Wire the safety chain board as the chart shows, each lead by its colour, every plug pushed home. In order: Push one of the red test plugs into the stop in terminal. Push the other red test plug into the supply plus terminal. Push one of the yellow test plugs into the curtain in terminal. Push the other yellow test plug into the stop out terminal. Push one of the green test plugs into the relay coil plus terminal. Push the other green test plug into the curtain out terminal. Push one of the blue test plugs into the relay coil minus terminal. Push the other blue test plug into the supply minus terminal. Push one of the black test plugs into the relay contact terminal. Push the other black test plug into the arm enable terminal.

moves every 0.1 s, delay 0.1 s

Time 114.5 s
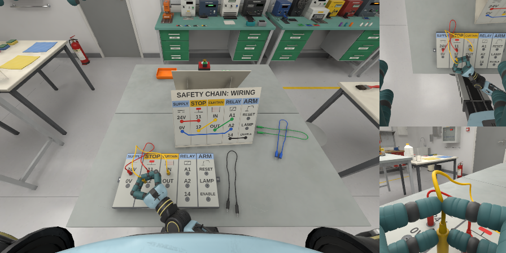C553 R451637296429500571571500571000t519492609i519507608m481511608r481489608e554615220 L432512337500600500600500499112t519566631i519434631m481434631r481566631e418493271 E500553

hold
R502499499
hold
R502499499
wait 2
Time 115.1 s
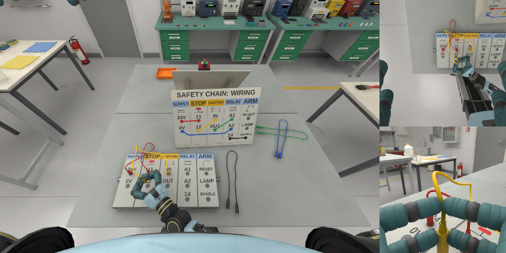C553 R451637296429500571571501571000t519492609i519507608m481511608r481489608e554615220 L432512337500600500600500499112t519566631i519434631m481434631r481566631e418493271 E500553

R501504497501500500500t500509493i500487490m500487490r500513490
R501509496502500499500t500510492i500486489m500485488r500515488
R502513495
R502514495502500499500
R502512496t500509493
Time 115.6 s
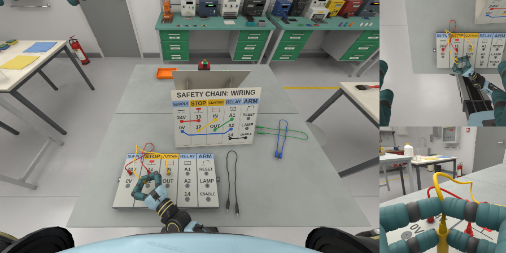C553 R451639295429500571571499571000t519494608i519506607m481511608r481489608e554616221 L432512337500600500600500499112t519566631i519434631m481434631r481566631e418493271 E500553

R501510497
R501508498
R501507499
R501505500
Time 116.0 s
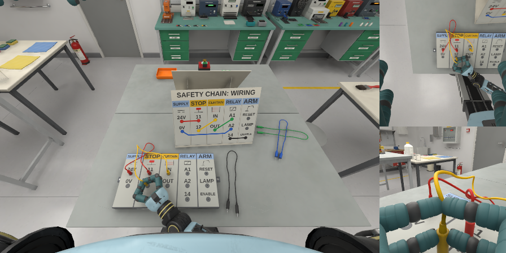C553 R451643294429499571571498571000t519494608i519506607m481511608r481489608e555616223 L432512337500600500600500499112t519566631i519434631m481434631r481566631e418493271 E500553

R501505499
R501505499
R501506499
R500507499
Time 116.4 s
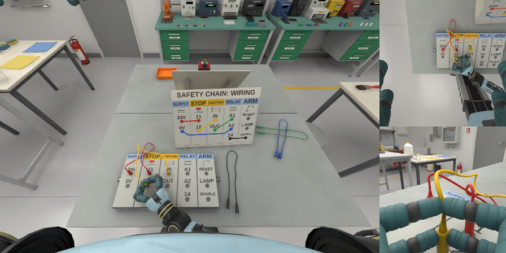C553 R451645294429499571571498571000t519494608i519506607m481511608r481489608e554616224 L432512337500600500600500499112t519566631i519434631m481434631r481566631e418493271 E500553

R500509499
R500509499
R501510499
R501510499
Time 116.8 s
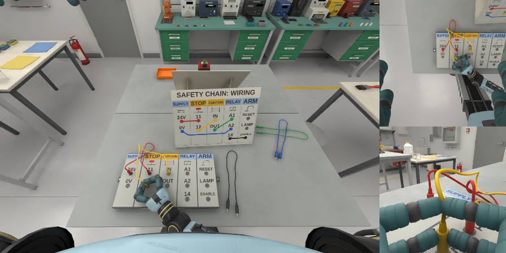C553 R451646294429499571571498571000t519494608i519506607m481511608r481489608e554616226 L432512337500600500600500499112t519566631i519434631m481434631r481566631e418493271 E500553

R501509499
R501507499
R501507499
hold
hold
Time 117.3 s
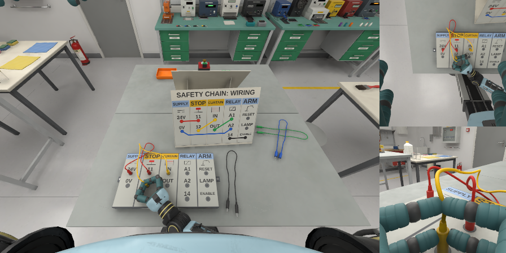C553 R451648295429499571571498571000t519494608i519506607m481511608r481489608e553617227 L432512337500600500600500499112t519566631i519434631m481434631r481566631e417493272 E500553

R501505499
R501503499t500502497i500495495m500492493r500508493
R501501499t500490501i500509501m500505500r500495500
R501499499t500484502i500519503m500514502r500486502
R502498498t500484503i500521504m500516503r500484503
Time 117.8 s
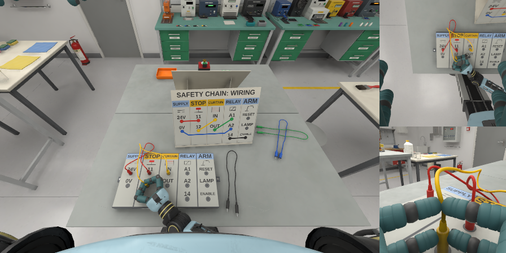C553 R451648294429500571571498571003t519489608i519508607m481513608r481487608e554616226 L432512337500600500600500499112t519566631i519434631m481434631r481566631e418493271 E500553

R503497497t500487502i500518503r500486502
R506495493i500508501m500507501r500493501
R510492490m500502500r500498500
R513483487
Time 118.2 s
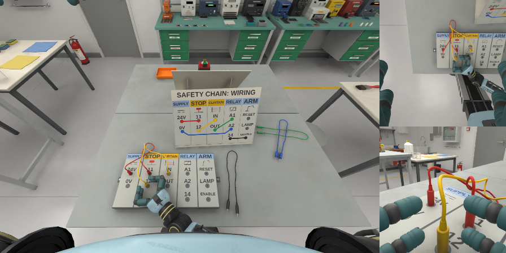C553 R452647293429500571571498571036t519474610i519526610m481526611r481474610e555616225 L432512337500600500600500499112t519566631i519434631m481434631r481566631e418493271 E500553

R517474486500500500500
R529470491497499496500
R545471497493497492500
R563481505490493489500
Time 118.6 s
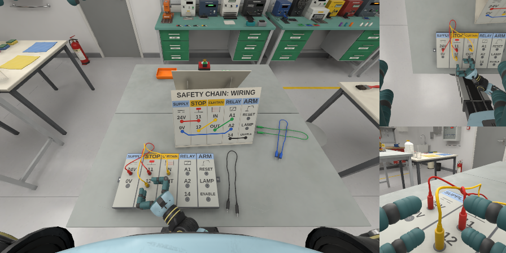C553 R459639290429503570570498571036t519474610i519526610m481526611r481474610e560615217 L432512337501600500600499499112t519566631i519434631m481434631r481566631e418493271 E500553

R576492511489490487500
R583500516489488486500
R585504519488489484500
R584505522487490482500
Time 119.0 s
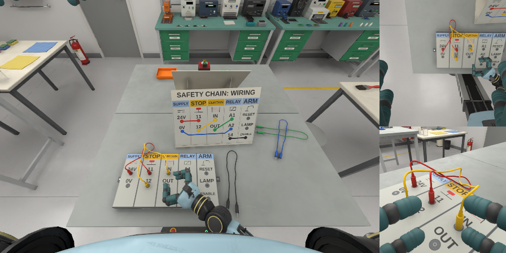C553 R483637293423523560561498579036t519474610i519526610m481526611r481474610e575609207 L432512337501600500600499499112t519566631i519434631m481434631r481566631e418493272 E500553

R583505523485493479500
R583505525484495476500
R583505526482499473500
R582505528481503470500
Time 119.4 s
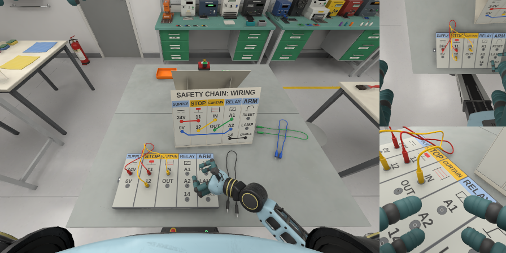C553 R509640300427549547553499585036t519474610i519526610m481526611r481474610e591603210 L432512337500600500600500499112t519566631i519434631m481434631r481566631e417493271 E500553

R581504529479508469500
R579504530478514469500
R577504529476519469500
R574503529475524471500
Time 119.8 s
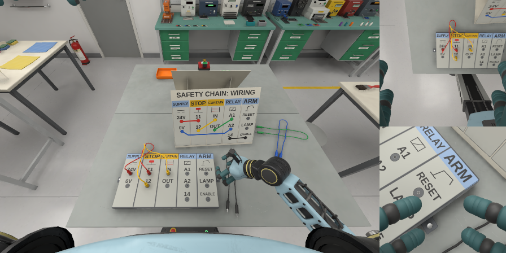C553 R535642308451580536559500580036t519474610i519526610m481526611r481474610e599601220 L432512337500600500600500499112t519566631i519434631m481434631r481566631e417493271 E500553

R572502529475527474500
R571502530475530477500
R572502530476532481500
R574502531479535486500
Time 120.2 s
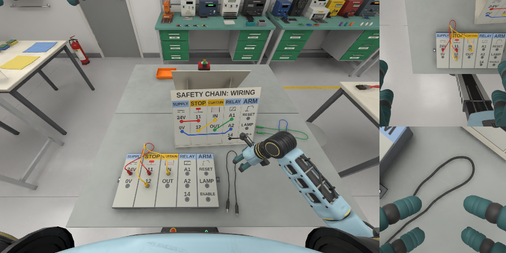C553 R560644317484597520580501560036t519474610i519526610m481526611r481474610e600603235 L432512336500600500600500499112t519566631i519434631m481434631r481566631e417493271 E500553

R577502533482537490500
R580503533486539494500
R581503534490540497500
R581503534495541498500
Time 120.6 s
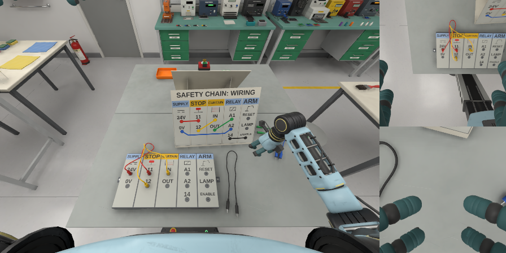C553 R585645327498600503597501523036t519474610i519526610m481526611r481474610e599602249 L432512336500600500600500499112t519566631i519434631m481434631r481566631e417493270 E500553

R578503534498541499500
R567503529500539499500
R554503523501535499500
R536503516501528498500
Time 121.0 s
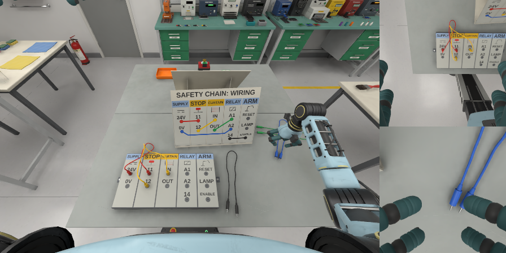C553 R609646337498600499598501479036t519474610i519526610m481526611r481474610e599597261 L432512336500600500600500499112t519566631i519434631m481434631r481566631e417493270 E500553

R522502510501520498500
R510501505501512498500
R504500502501506499500
hold
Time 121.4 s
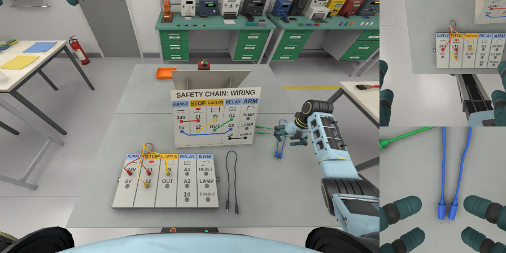C553 R617647341499600499591500458036t519474610i519526610m481526611r481474610e598595266 L432512336500600500600500499112t519566631i519434631m481434631r481566631e417493270 E500553

hold
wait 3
R498500499
hold
hold
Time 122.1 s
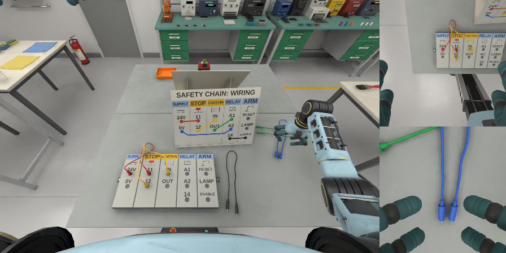C553 R617647341500600500590500457036t519474610i519526610m481526611r481474610e598595266 L432512336500600500600500499112t519566631i519434631m481434631r481566631e417493270 E500553

hold
R499506498t500505499i500495499m500496499r500505499
R499514498500501500500t500511499i500489499m500490499r500511499
R498523498500502500500m500490499
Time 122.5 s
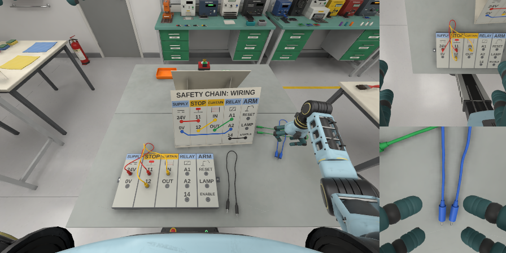C553 R617649341500600500590500457033t519476610i519525610m481525610r481476610e598595266 L432512336500600500600500499112t519566631i519434631m481434631r481566631e417493270 E500553

R497530498500503499500t500506499i500494499m500494499r500506499e495503501
R497533497500503499500t500504499i500495499m500495499r500504499
R497534497500503499500t500503499i500496498m500496498r500504498
R498530497t500502500i500498500m500497500r500502500
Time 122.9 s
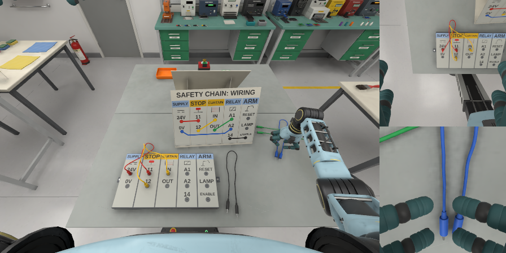C553 R616658340500600499589500455015t519485609i519516609m481517609r481484609e596596267 L432512336500600500600500499112t519566631i519434631m481434631r481566631e417493270 E500553

R499525498t500502499i500496498m500496498r500504498
R499518498t500500501i500500501m500499501r500500501
R499511499t500499500
R499506499i500501501m500501501
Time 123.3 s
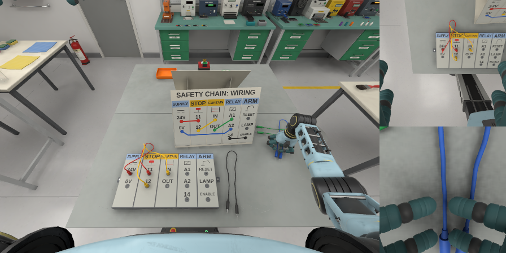C553 R616667340500600499588499453010t519487609i519513608m481513608r481487608e594597268 L432512336500600500600500499112t519566631i519434631m481434631r481566631e417493270 E500553

hold
hold
hold
hold
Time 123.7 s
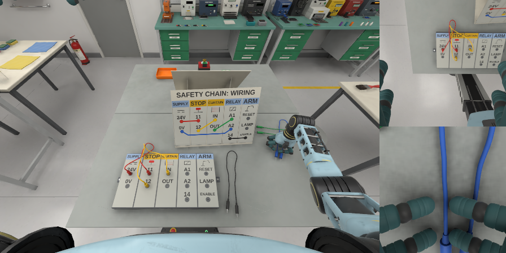C553 R616668340500600499589499453012t519486609i519514609m481514609r481486609e594597269 L432512336500600500600500499112t519566631i519434631m481434631r481566631e417493270 E500553

Rt500505500i500495500m500495500r500505500
hold
Ri500495500r500505500
Rt500505500i500495500m500495500r500505500
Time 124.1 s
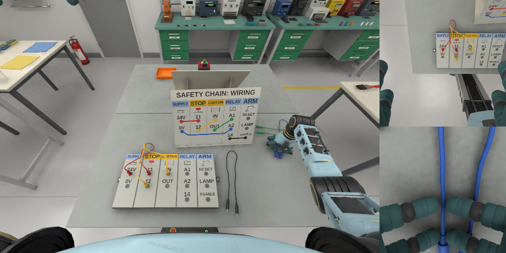C553 R616668340500600499589499453004t519490609i519510609m481510609r481490609e593597268 L432512336500600500600500499112t519566631i519434631m481434631r481566631e417493270 E500553

Rt500505500i500495500m500501500r500500499
R500500499t500505500i500495500m500501500r500500499
R500501499t500505500i500495500
Rt500506500i500494500
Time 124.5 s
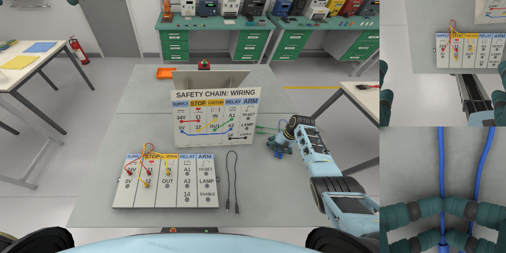C553 R616668340500600499588499453000t519493610i519507610m481510609r481490609e594597269 L432512336500600500600500499112t519566631i519434631m481434631r481566631e417493270 E500553

Rt500502499i500498499
Rt500504496i500494495m500495497r500505497
Rt500507493i500489491m500490494r500509494
Rt500509492i500486489m500488491r500512492
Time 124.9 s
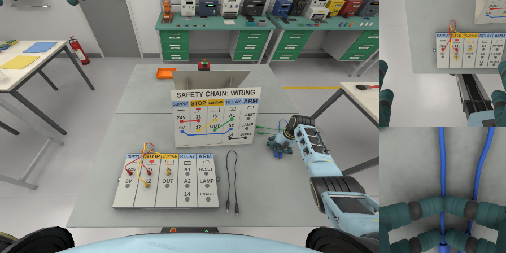C553 R616668340501600500588499453000t519494610i519507610m481509609r481492608e594597269 L432512336500600500600500499112t519566631i519434631m481434631r481566631e417493271 E500553

Rt500507495i500490493m500492495r500507496
Rt500504497i500493496m500496498r500504498
Ri500494497m500497499r500502499
R498501496i500494496m500497498
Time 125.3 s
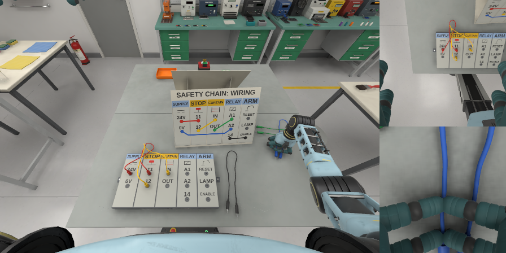C553 R616668340500600499588499453000t519494610i519506610m481508608r481493608e594597269 L432512336500600500600500499112t519566631i519434631m481434631r481566631e417493271 E500553

R496501491
R493501485
R491500479
R488501473
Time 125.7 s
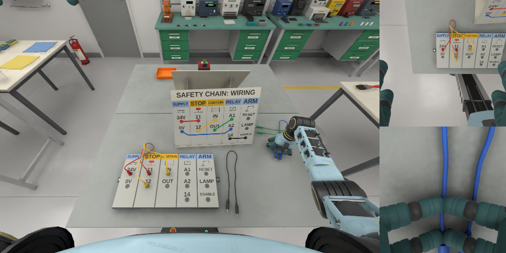C553 R615668338501600500588499453000t519494610i519506610m481508608r481492608e594598266 L432512336500600500600500499112t519566631i519434631m481434631r481566631e417493270 E500553

R486501469
R484500466
R483500464
R483501463
